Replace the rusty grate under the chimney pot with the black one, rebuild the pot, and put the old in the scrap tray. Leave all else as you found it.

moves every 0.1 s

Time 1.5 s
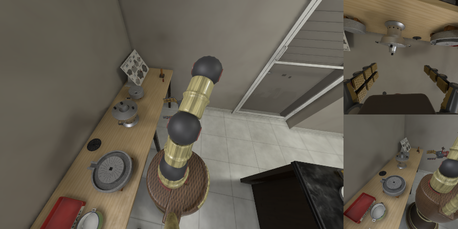C554 R489667384402518503500516401132e537561341 E430553

R500498499
E509501
E531502
E563504
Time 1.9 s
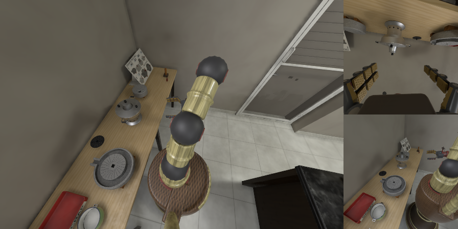C554 R500667385402518510493516402132e545561339 E434554

E597506
E624508
E640509
E643509
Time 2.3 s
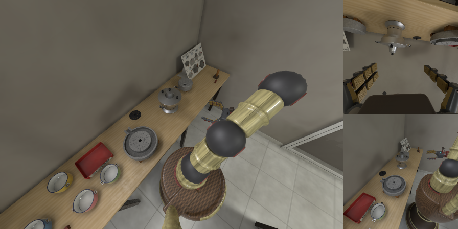C556 R578666368420518557445516418132e594561305 E463556

E632508
E610507
R499499499 E577505
hold
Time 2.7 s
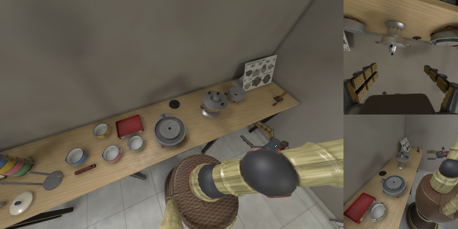C557 R631666322452518586415516450132e619560258 E489557

hold
hold
hold
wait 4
R498499501500499499500
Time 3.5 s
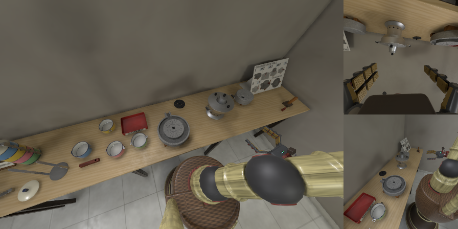C558 R635666317456518588413516453132e620560254 E491557

R495500503499497499500
R491502506497495498500
R488503509496493496500
R486504512496491495500
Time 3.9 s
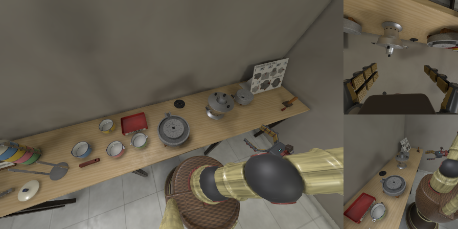C558 R632667320450522584417517447132e618559257 E491557

R483505513495490494500
R481506515494488493500
R479507516493486492500
R478508517493484490500
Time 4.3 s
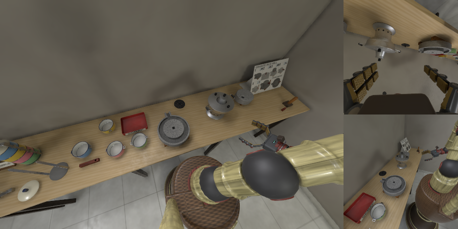C558 R624671326439534572430519431132e615557265 E491557

R478509517493483489500
R478509517493483488500
R478508517494482486500
R479507518494481485500
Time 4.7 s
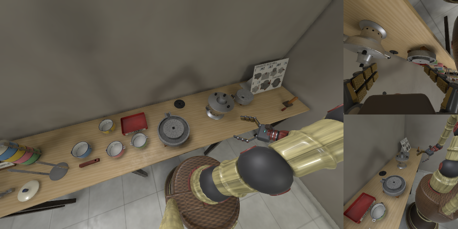C558 R615675334431552550454521414132e608553276 E491557

R480506519495481484500
R482505520496481483500
R485504520498480481500
R491504522500478478500
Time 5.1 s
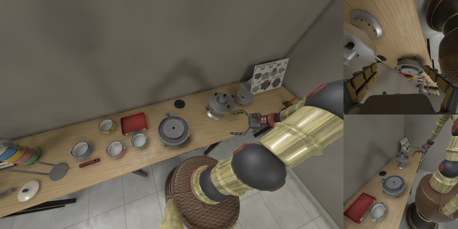C558 R608678343435572526487523403132e597549285 E491557

R499503525502476474500
R508500530505475471500
R513495536508474471500
R515489542510473471500
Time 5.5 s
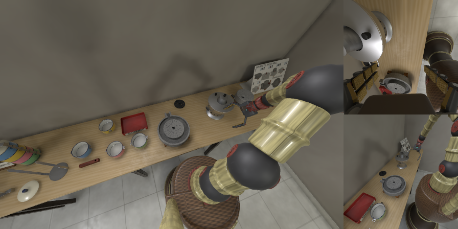C558 R611679356462592511533524409132e585545291 E491557

R513482547511474472500
R509476549511475474500
R504472550511477476500
R500471548511479479500
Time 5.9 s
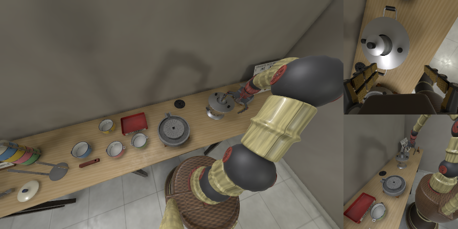C558 R616671377495598517572516433132e575541292 E491557

R496471544511481482500
R493471539510484485500
R491474532509487488500
R492479525507489490500
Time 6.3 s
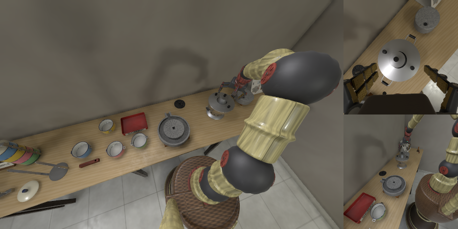C558 R614659395511594531589504454132e568539292 E491557

R493484518505492493500
R495489510504496496500
R498494503
hold
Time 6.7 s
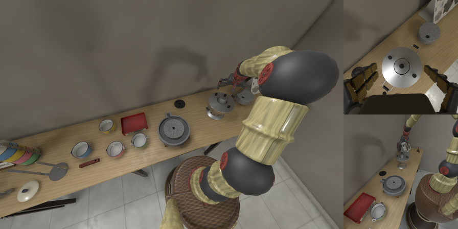C558 R612655400516592537592500461132e566538291 E491557

hold
hold
hold
R499498499500499500500
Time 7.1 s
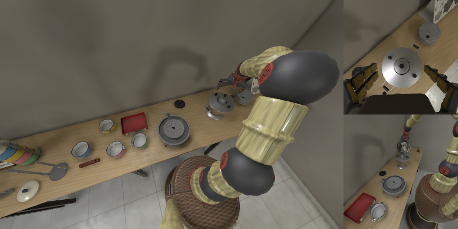C558 R612655400515592537592500461132e566539291 E491557

R500502499500500500460
R502513500500501500460
R503522501500501500460
R502524501
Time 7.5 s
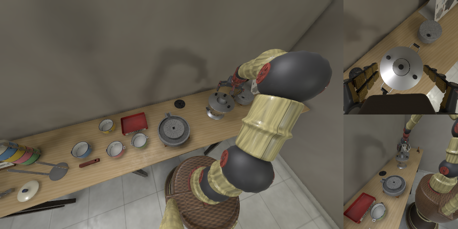C558 R613662401515592537592500461126e568541294 E491557

R501521499500500500460
R499516498500500500460
R499509498501500499460
R499504498501500499460
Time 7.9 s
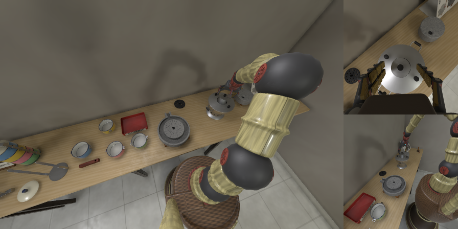C558 R613669401516592537592500461092e569543297 E491557

R499500498500500500460
R499498499500500500460
R499498499500500500468
R499498499
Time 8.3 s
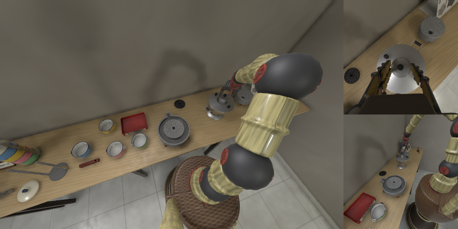C558 R613669401516592537592500461060e569543297 E491557

hold
hold
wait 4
R498497498
hold
